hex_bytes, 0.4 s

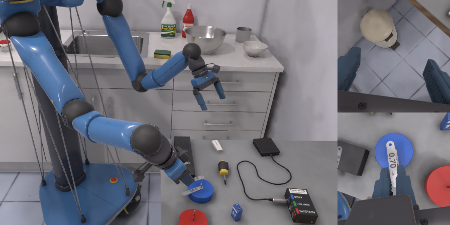R 74 607 626, 50 82 28, 48 1 -88, 12. L 206 599 1072, 45 85 -27, -78 22 -59, 94. Camera 1545, 2 52 85, 100 -4 0

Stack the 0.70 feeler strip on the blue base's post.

7D880783C800800800FFF800800800800800800000
